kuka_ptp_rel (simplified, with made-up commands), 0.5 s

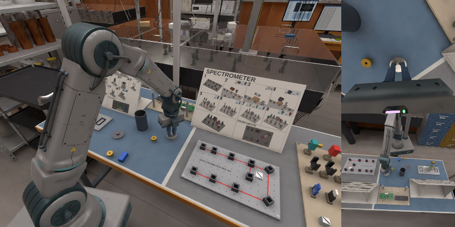R joints 29 28 1 110 -1 42 -64, 477 -219 24, 0 0 -100, 61 -79 0, 15. Torso joints 494. Base. Camera -78 -333 595, 77 16 -62, 19 -98 -1

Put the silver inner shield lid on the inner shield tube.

PTP_REL {A1 -1.92, A2 -5.63, A3 0.46, A4 -0.73, A5 0.00, A6 6.35, A7 2.33}
GRIP(10.0)
